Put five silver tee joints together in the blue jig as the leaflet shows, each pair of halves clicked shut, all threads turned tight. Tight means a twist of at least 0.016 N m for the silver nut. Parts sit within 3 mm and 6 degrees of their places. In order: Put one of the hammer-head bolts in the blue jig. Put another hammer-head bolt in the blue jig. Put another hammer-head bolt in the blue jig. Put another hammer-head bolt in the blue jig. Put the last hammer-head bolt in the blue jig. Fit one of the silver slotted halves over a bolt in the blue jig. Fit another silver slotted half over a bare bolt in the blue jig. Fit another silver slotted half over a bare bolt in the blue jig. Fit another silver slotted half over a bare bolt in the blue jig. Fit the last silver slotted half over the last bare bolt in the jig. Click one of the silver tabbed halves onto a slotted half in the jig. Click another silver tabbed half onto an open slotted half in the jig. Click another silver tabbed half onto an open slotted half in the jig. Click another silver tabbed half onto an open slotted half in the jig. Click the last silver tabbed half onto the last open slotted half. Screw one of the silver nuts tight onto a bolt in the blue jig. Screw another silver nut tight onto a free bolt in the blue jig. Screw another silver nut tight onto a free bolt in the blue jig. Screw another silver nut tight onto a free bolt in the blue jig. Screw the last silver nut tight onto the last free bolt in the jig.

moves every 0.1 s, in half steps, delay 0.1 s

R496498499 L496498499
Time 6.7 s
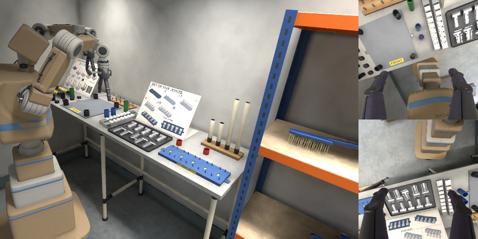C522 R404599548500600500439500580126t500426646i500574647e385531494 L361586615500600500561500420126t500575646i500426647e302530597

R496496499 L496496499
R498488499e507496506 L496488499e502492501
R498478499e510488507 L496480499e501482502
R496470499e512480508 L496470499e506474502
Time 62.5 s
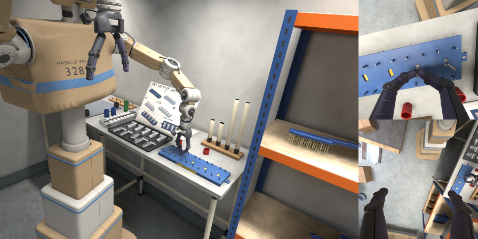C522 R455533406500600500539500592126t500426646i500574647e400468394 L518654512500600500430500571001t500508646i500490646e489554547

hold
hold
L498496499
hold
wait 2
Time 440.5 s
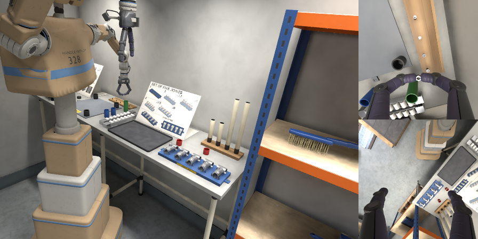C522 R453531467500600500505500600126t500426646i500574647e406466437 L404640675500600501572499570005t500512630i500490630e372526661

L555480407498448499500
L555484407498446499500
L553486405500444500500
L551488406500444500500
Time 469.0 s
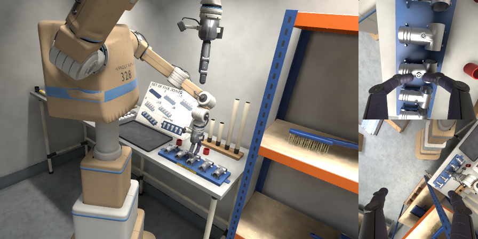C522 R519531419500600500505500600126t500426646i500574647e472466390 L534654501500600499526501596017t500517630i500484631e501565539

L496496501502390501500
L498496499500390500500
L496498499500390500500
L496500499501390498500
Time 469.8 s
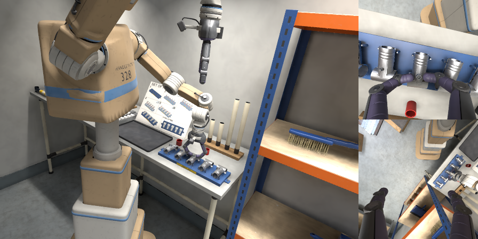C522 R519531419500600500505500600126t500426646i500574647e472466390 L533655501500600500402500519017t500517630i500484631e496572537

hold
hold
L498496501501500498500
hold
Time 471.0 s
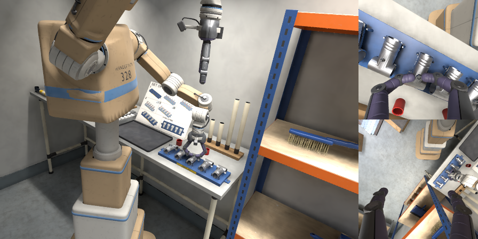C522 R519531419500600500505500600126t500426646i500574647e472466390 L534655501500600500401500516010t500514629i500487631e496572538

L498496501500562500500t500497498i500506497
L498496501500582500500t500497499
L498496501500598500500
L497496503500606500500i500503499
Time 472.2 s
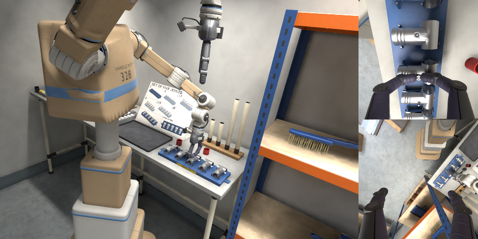C522 R519531419500600500505500600126t500426646i500574647e472466390 L534655501500600500573500569006t500512629i500490630e502563538

L498498501500608500500e513476491
L498498501500606500500
L498496501500608500500
L498496501500610500500
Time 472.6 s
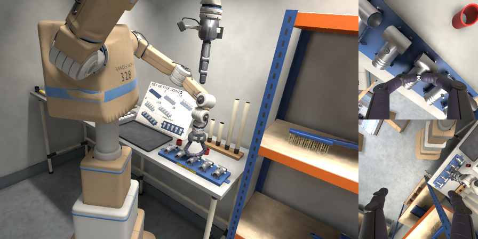C522 R519531419500600500505500600126t500426646i500574647e472466390 L534655501500600500600500495006t500512629i500490630e505558537

L498496499500610500500
L496498499498608499500
L496498501498610499500
L497496503500608500500
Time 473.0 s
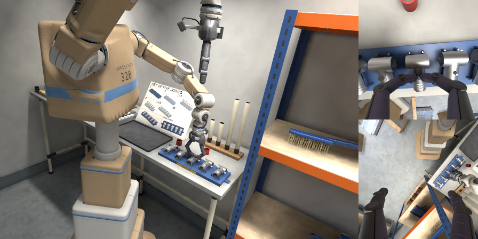C522 R519531419500600500505500600126t500426646i500574647e472466390 L534655501500600500565500424006t500512629i500490630e507554536

L498496501500608500500
L498498499500610500500
L498498499500608500500
L498496501500608500500
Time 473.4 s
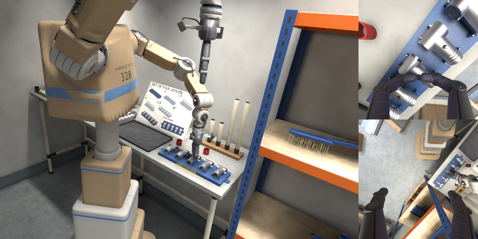C522 R519531419500600500505500600126t500426646i500574647e472466390 L534655501500600500488500401006t500512629i500490630e508549534

L496496501500598500500
L498498501500564500500
hold
hold
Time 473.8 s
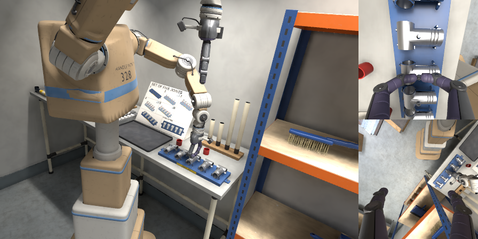C522 R519531419500600500505500600126t500426646i500574647e472466390 L534655501500600500444500417005t500512629i500490630e509546532

L497498503500500500500
hold
hold
L496496501498496499500i500503499
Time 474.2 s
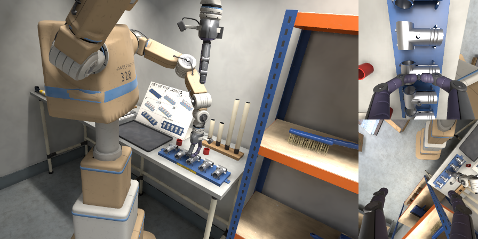C522 R519531419500600500505500600126t500426646i500574647e472466390 L534655501500600500444500417005t500512629i500490630e509546532

L496496501498486499500t500499500i500501500
L498496501500462500500t500501500i500499500
L498496501500436500500t500503500i500497500
L498494501500412500500t500505500i500496500
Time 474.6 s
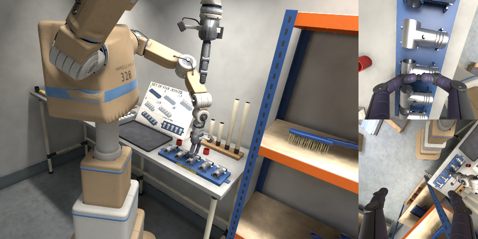C522 R519531419500600500505500600126t500426646i500574647e472466390 L534654501500600500468500405008t500514630i500489630e509548534

L496494501500396500500
L498494501500390500500t500502500i500496500
L498496501502390501500
L496498499502386501500i500498500
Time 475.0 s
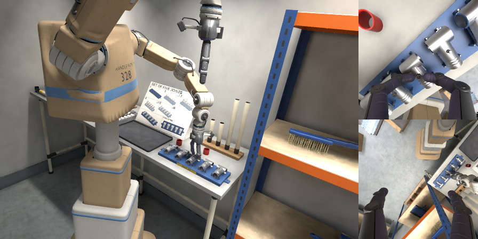C522 R519531419500600500505500600126t500426646i500574647e472466390 L534654501500600500546500411016t500517630i500485630e508552536

L496498499500386500500
L496498501500390500500
L495498503500392500500
L498496501502390501500
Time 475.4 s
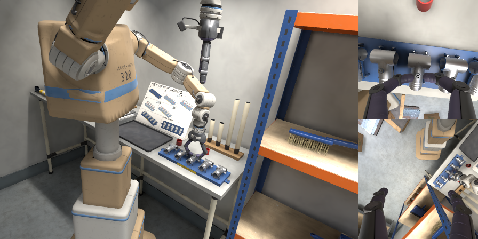C522 R519531419500600500505500600126t500426646i500574647e472466390 L534654501500600500597500475017t500517630i500484630e506557538

L498496501502388501500
L496498499500388500500
L496498501501388498500
L496498501500386500500
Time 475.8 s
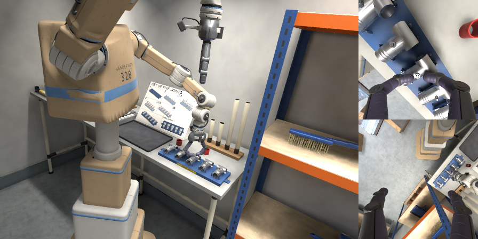C522 R519531419500600500505500600126t500426646i500574647e472466390 L534654501500600500584500554017t500517630i500484630e503561538

L496498501500388500500
L498496501502390501500
L498496499500390500500
L496498499500388500500
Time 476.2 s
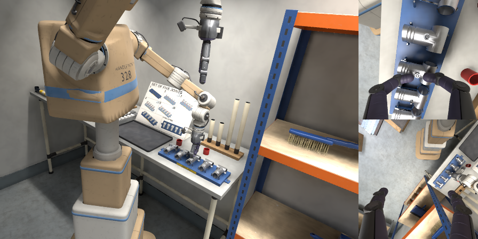C522 R519531419500600500505500600126t500426646i500574647e472466390 L534654501500600500516500599017t500517630i500484630e501565539

L496498501500388500500
L498496501500386500500
L498496501500390500500
L496498499500390500500
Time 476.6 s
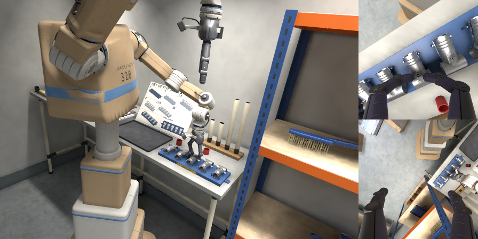C522 R519531419500600500505500600126t500426646i500574647e472466390 L534654501500600499437500577017t500517630i500484630e499569538

L496500499502390501500
L496502501502388501500
L498500501501398498500
L498500499501434498500
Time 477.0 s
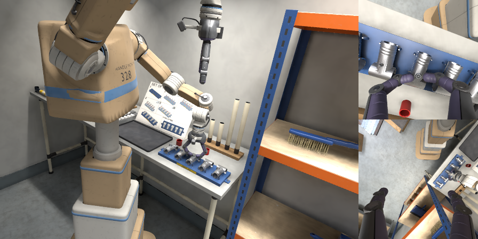C522 R519531419500600500505500600126t500426646i500574647e472466390 L534655501500600500400500507017t500517630i500484630e496572538

L498498499
hold
hold
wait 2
L496496499
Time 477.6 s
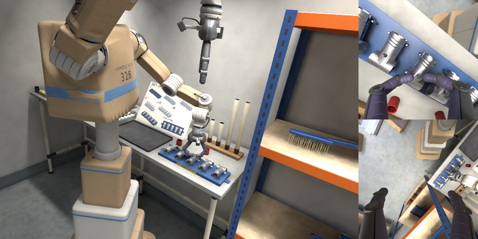C522 R519531419500600500505500600126t500426646i500574647e472466390 L534655501500600500400500497017t500517630i500484630e495573537

hold
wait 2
Lt500495500i500504500
L496496501
Lt500495500i500504500
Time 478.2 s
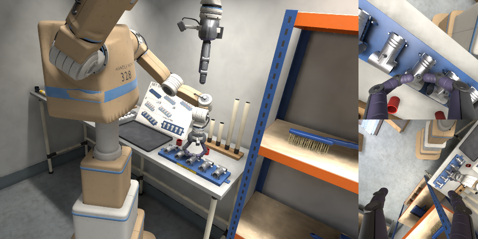C522 R519531419500600500505500600126t500426646i500574647e472466390 L534655501500600500400500497013t500515630i500485630e495573537

L496496501500502500500t500497500i500504500
L498496501500512500500t500500501i500504500
L498496499500524500500t500501499i500502499
L498498501500542500500t500499498i500504497
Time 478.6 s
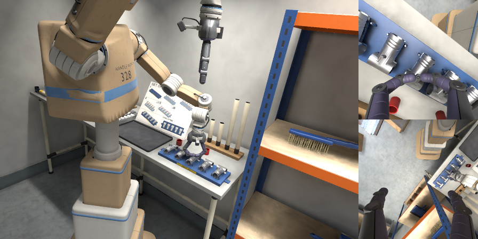C522 R519531419500600500505500600126t500426646i500574647e472466390 L534655501500600500400500504007t500512630i500489631e496572537

L496498501500560500500t500497497
L496496501500582500500t500496498i500504498
L498496501498602499500
L498496501498610499500t500497499
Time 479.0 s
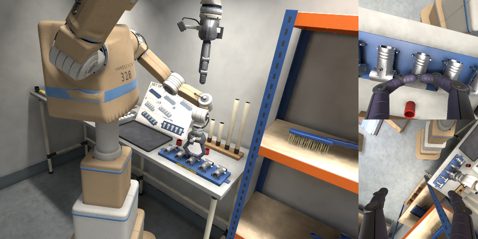C522 R519531419500600500505500600126t500426646i500574647e472466390 L533655500500600500415500553006t500512629i500490629e498570538

L498496501500610500500
L498496501500610500500e518474495
L498496501500610500500i500504498
L498496501500612500500
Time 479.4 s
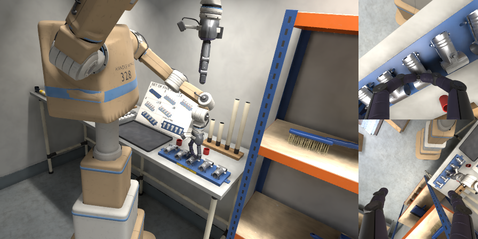C522 R519531419500600500505500600126t500426646i500574647e472466390 L534655501500600500482500598006t500512629i500490630e501566538

L498496501500610500500
L498496501500612500500
L498496501500610500500
L496498501500610500500
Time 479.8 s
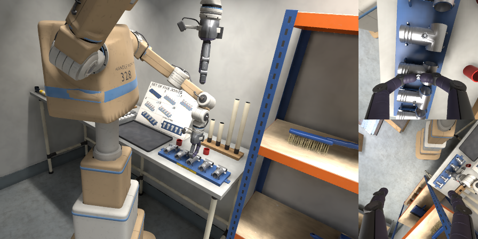C522 R519531419500600500505500600126t500426646i500574647e472466390 L534655501500600500560500580005t500511629i500490630e503562538

L498498501500612500500
L498496501500610500500
L496496499500610500500
L496496499500612500500
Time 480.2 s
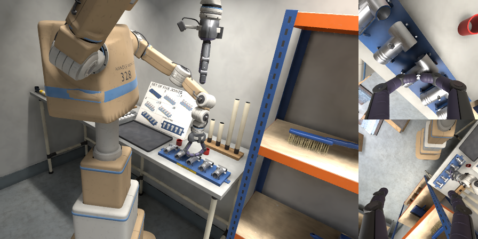C522 R519531419500600500505500600126t500426646i500574647e472466390 L534655501500600500599500510005t500511629i500490629e505558537

L498498501500612500500
L498498501500608500500
L498496501500610500500
L498496501500610500500
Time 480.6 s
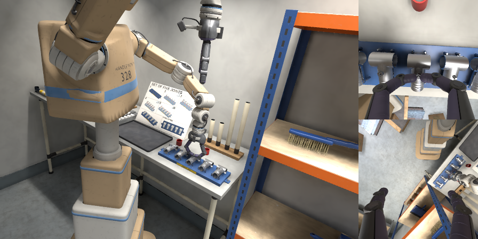C522 R519531419500600500505500600126t500426646i500574647e472466390 L534655501500600500575500434005t500511629i500490629e507554536

L496498501498612501500
L498498499498612501500
L498496501500612500500
L498496501501610498500
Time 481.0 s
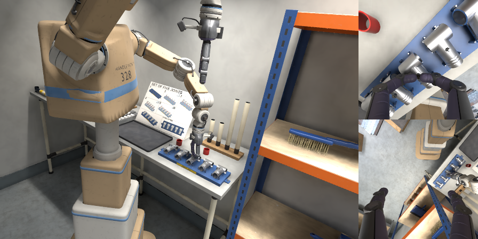C522 R519531419500600500505500600126t500426646i500574647e472466390 L534655500500600500500500400005t500511629i500490629e508549534

L498498501500602500500
L498498501500566500500
hold
hold
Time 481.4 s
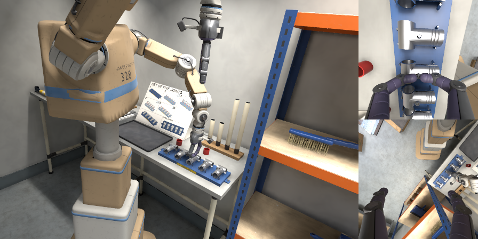C522 R519531419500600500505500600126t500426646i500574647e472466390 L533655501500600500444501417005t500511629i500490629e509546532

hold
hold
L498498501500496500500t500498500i500503499
L498498501500488500500t500499500i500501500
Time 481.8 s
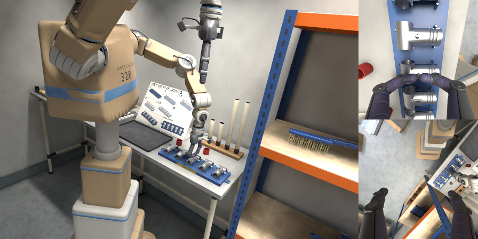C522 R519531419500600500505500600126t500426646i500574647e472466390 L534655501500600500445500417005t500511629i500490629e509546532

L498496501500462500500t500501500i500499500
L498494501500434500500t500504500i500497500
L498494501500412500500t500505500i500496500
L496494501500396500500i500496500
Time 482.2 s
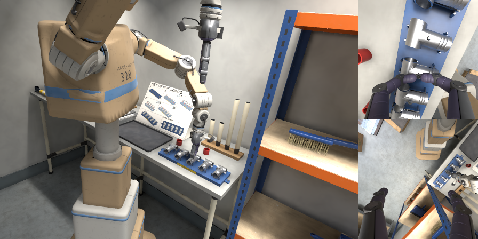C522 R519531419500600500505500600126t500426646i500574647e472466390 L534654501500600500487500401010t500514629i500488629e509549534

L496496501500392500500i500496501
L496498501500388500500t500501501
L498498501500388500500
L498496501502388501500
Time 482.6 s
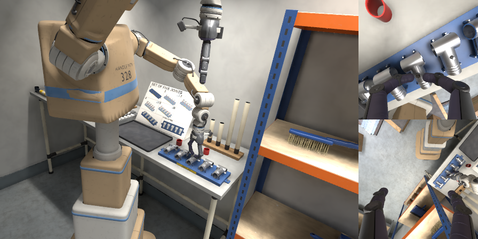C522 R519531419500600500505500600126t500426646i500574647e472466390 L534654500500600499564500423016t500517630i500484630e507553537

L498496501502388501500
L496498501500388500500
L496498501501388498500
L496498501502390501500
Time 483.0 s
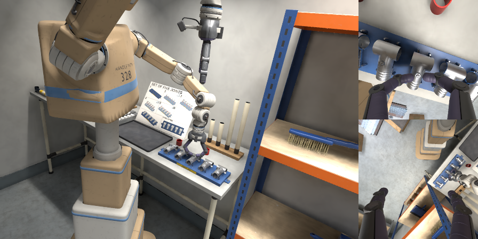C522 R519531419500600500505500600126t500426646i500574647e472466390 L534654501500600500600500496016t500517630i500484630e505558538

L498498501502390501500
L496496499500390500500
L496496499500388500500
L498498501500388500500
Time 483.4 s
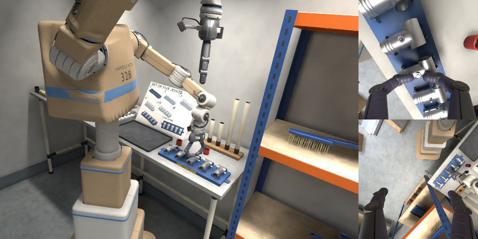C522 R519531419500600500505500600126t500426646i500574647e472466390 L534654500500600499571501571016t500517630i500484630e503562538

L498498501500388500500
L496496501500390500500
L496496501502390501500
L498498501502388501500
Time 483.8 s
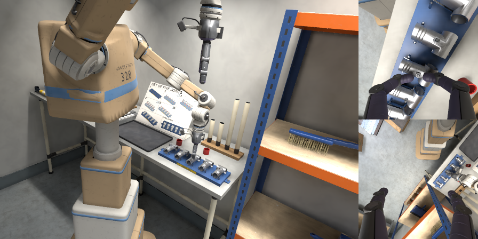C522 R519531419500600500505500600126t500426646i500574647e472466390 L534654501500600500495500600016t500517630i500484630e501566538

L498498499500388500500
L496498499501390498500
L496498501501388498500
L496500501500388500500
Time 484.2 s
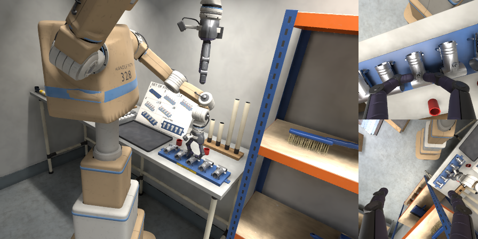C522 R519531419500600500505500600126t500426646i500574647e472466390 L534654501500600500423500563016t500517630i500484630e498570538

L498500501500386500500
L498500499500396500500e495508495
L498500499500436500500
hold
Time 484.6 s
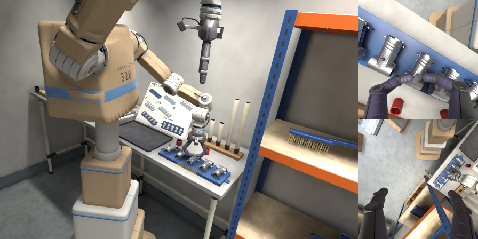C522 R519531419500600500505500600126t500426646i500574647e472466390 L534655501500600500400500499016t500517630i500484630e496572537

L496496501
L496496501
Lt500494500i500505500
L498496501501504498500
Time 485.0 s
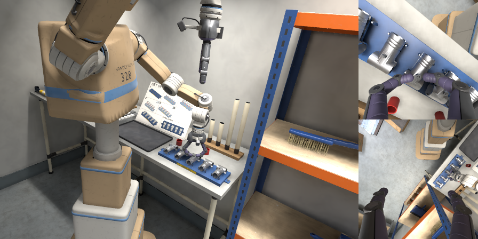C522 R519531419500600500505500600126t500426646i500574647e472466390 L534655501500600500400500497015t500516630i500484630e496572538

L498496499501512498500
L498498501500538500500t500496500i500505500
L498496501500564500500t500501499i500501499
L498496501500588500500t500499498i500504498
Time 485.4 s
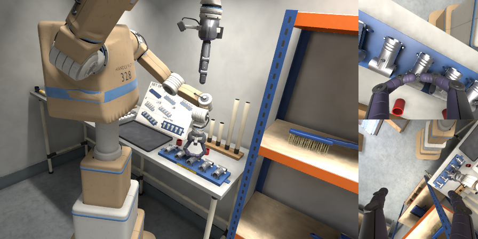C522 R519531419500600500505500600126t500426646i500574647e472466390 L534655501501600500403501524006t500511630i500489631e497571538

L496498501500604500500t500497497i500506496
L498496501500608500500i500507496
L498496501500612500500i500505498
L498496501500612500500t500498499i500504499
